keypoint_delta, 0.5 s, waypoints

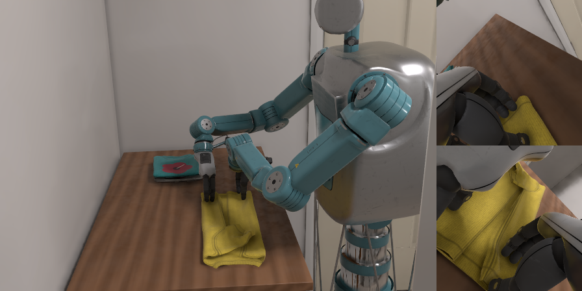R -49 666 1487, 0 100 0, 4 0 -100, 35, tips 15 22 125, 21 72 126, 4 72 125. L 58 665 1492, 0 100 0, 4 0 -100, 35, tips 15 -22 124, 21 -72 125, 4 -72 125. Base. Camera 683, -1 32 95, 100 3 0

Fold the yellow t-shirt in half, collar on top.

R500504500500500496500500504t500501500i500500500m500500500 L500504500500500505500500495t500500500i500499501m500500501 B500500500
